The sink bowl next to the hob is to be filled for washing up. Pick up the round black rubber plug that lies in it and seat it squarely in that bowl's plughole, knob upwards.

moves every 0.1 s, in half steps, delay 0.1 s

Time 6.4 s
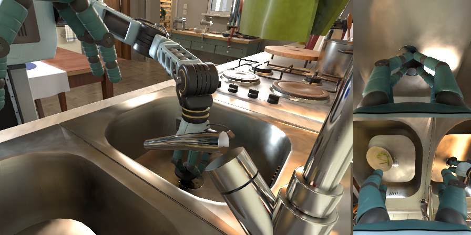C528 R469522310500600500561500579112t519434631i519566631m481566631r481434631e394484302 L520589354506600495440500420004t519511629i519491628m481483631r481517631e482526425

L514510501t500499500i500501500m500510497r500490497
Lt500494498i500509497m500516494r500484494
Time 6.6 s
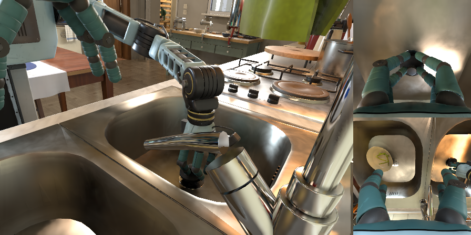C528 R469522310500600500561500579112t519434631i519566631m481566631r481434631e394484302 L521590354507600495440500420008t519513630i519489629m481483631r481517631e482526424

L500502500i500510496
Lt500496498i500507497
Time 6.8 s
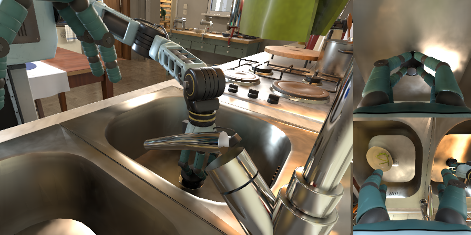C528 R469522310500600500561500579112t519434631i519566631m481566631r481434631e394484302 L522590354507600495440500420000t519509628i519495627m481484631r481516631e482526424

Li500503498r500485493
Lt500504502i500494502m500506498r500494498
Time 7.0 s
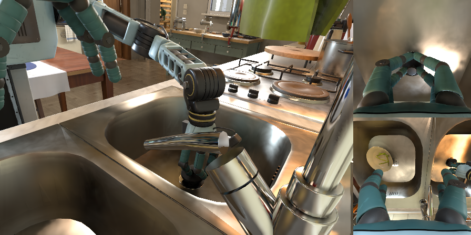C528 R469522310500600500561500579112t519434631i519566631m481566631r481434631e394484302 L522590354507600495440500420000t519508628i519495627m481483631r481516631e482526424

L497508501t500506502i500491503m500504499r500497499
L496516500t500504501i500494502m500505498r500495498
